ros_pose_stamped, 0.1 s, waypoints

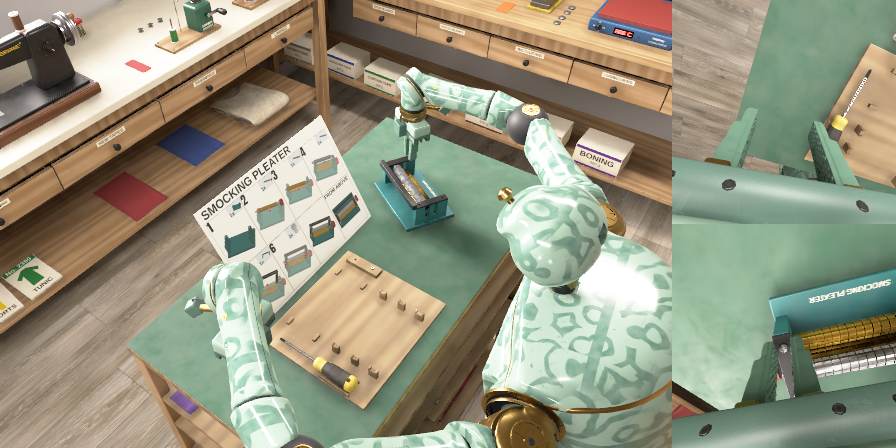R 578 -511 91, 0 0 -100, -78 63 0, 15. L 542 259 184, 0 0 -100, 0 -100 0, 52. Base. Camera 107 659 1097, 37 -60 -71, -87 -49 -4
right_pose: {position: {x: 0.5778, y: -0.5112, z: 0.0908}, orientation: {x: 0.433, y: -0.901, z: 0.001, w: 0.002}}
right_gripper: {position: 0.0148}
left_pose: {position: {x: 0.5419, y: 0.2594, z: 0.1839}, orientation: {x: 1.000, y: 0.000, z: 0.000, w: 0.000}}
left_gripper: {position: 0.0521}
base: {forward: 0.0000, left: 0.0000, turn_left: 0.000}

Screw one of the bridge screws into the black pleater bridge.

right_pose: {position: {x: 0.5778, y: -0.5109, z: 0.0904}, orientation: {x: 0.809, y: -0.588, z: 0.000, w: 0.001}}
left_pose: {position: {x: 0.5417, y: 0.2591, z: 0.1839}, orientation: {x: 1.000, y: 0.001, z: 0.000, w: 0.000}}
base: {forward: 0.0001, left: 0.0001, turn_left: 0.000}
